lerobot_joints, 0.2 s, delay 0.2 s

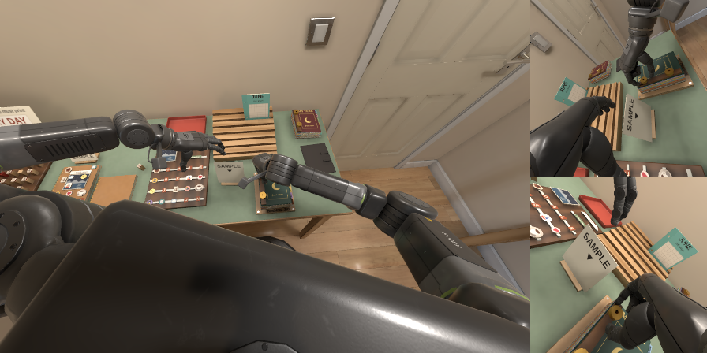R joints 48 9 -84 101 21 -69 50, 353 128 79, 0 0 -100, 75 66 0, 21, tips 15 22 124, 15 72 125, 6 43 74, -10 40 66, -22 39 59. L joints 95 94 -121 128 79 -33 -10, 307 315 162, 0 0 -100, -73 68 0, 96, tips 15 23 117, 21 -117 118, 4 -118 119, -13 -118 115, -28 -115 94. Torso joints 396. Base. Head 17 62. Camera 52 21 669, 45 14 -88, 29 -96 0
{"right_j1.pos": 48.0, "right_j2.pos": 9.3, "right_j3.pos": -84.2, "right_j4.pos": 100.5, "right_j5.pos": 21.4, "right_j6.pos": -69.4, "right_j7.pos": 49.9, "right_grip.pos": 22, "right_thumb_x.pos": 15.3, "right_thumb_y.pos": 21.7, "right_thumb_z.pos": 124.0, "right_index_x.pos": 15.5, "right_index_y.pos": 72.3, "right_index_z.pos": 125.3, "right_middle_x.pos": 6.3, "right_middle_y.pos": 43.2, "right_middle_z.pos": 73.9, "right_ring_x.pos": -10.1, "right_ring_y.pos": 39.9, "right_ring_z.pos": 65.9, "right_little_x.pos": -21.9, "right_little_y.pos": 39.4, "right_little_z.pos": 58.8, "left_j1.pos": 94.7, "left_j2.pos": 94.0, "left_j3.pos": -120.6, "left_j4.pos": 128.3, "left_j5.pos": 79.0, "left_j6.pos": -33.5, "left_j7.pos": -9.6, "left_grip.pos": 100, "left_thumb_x.pos": 15.0, "left_thumb_y.pos": 23.3, "left_thumb_z.pos": 117.1, "left_index_x.pos": 21.0, "left_index_y.pos": -117.0, "left_index_z.pos": 117.7, "left_middle_x.pos": 3.9, "left_middle_y.pos": -117.5, "left_middle_z.pos": 118.9, "left_ring_x.pos": -12.5, "left_ring_y.pos": -118.0, "left_ring_z.pos": 114.9, "left_little_x.pos": -28.3, "left_little_y.pos": -114.9, "left_little_z.pos": 94.4, "t1.pos": 396.5, "forward.pos": 0.0, "left.pos": 0.0, "turn_left.pos": 0.0, "pan.pos": 16.9, "tilt.pos": 61.9}

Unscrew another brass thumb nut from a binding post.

{"right_j1.pos": 41.9, "right_j2.pos": 2.2, "right_j3.pos": -81.9, "right_j4.pos": 98.2, "right_j5.pos": 7.0, "right_j6.pos": -88.2, "right_j7.pos": 71.2, "right_grip.pos": 18, "right_thumb_x.pos": 15.3, "right_thumb_y.pos": 25.2, "right_thumb_z.pos": 124.0, "right_index_x.pos": 15.5, "right_index_y.pos": 68.3, "right_index_z.pos": 125.3, "right_middle_x.pos": 6.3, "right_middle_y.pos": 43.3, "right_middle_z.pos": 73.8, "right_ring_x.pos": -10.1, "right_ring_y.pos": 39.8, "right_ring_z.pos": 65.7, "right_little_x.pos": -20.9, "right_little_y.pos": 39.4, "right_little_z.pos": 59.4, "left_j1.pos": 94.7, "left_j2.pos": 93.9, "left_j3.pos": -120.6, "left_j4.pos": 128.4, "left_j5.pos": 78.6, "left_j6.pos": -33.6, "left_j7.pos": -9.2, "left_grip.pos": 100, "left_thumb_x.pos": 15.1, "left_thumb_y.pos": 23.0, "left_thumb_z.pos": 117.2, "left_index_x.pos": 21.1, "left_index_y.pos": -116.9, "left_index_z.pos": 117.1, "left_middle_x.pos": 3.9, "left_middle_y.pos": -118.3, "left_middle_z.pos": 118.5, "left_ring_x.pos": -12.6, "left_ring_y.pos": -117.9, "left_ring_z.pos": 114.6, "left_little_x.pos": -28.1, "left_little_y.pos": -115.2, "left_little_z.pos": 94.1, "t1.pos": 396.4, "forward.pos": 0.0, "left.pos": -0.1, "turn_left.pos": 0.0, "pan.pos": 16.9, "tilt.pos": 61.9}
